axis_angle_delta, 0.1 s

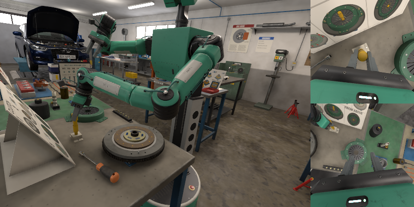R 508 -249 394, 49 0 -87, 50 -82 28, 45. L 657 -12 116, 30 -14 -94, -41 -91 0, 24. Base. Camera 765 729 445, -58 -74 -33, -80 59 9

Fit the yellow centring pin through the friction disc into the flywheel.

right position: 0.0 0.0 0.0; rotation: -0.99 -0.15 0.09 0.1
left position: -0.2 0.1 2.5; rotation: 0.31 0.94 0.11 0.1; gripper: 0.0
base: 0.0 0.0 0.0
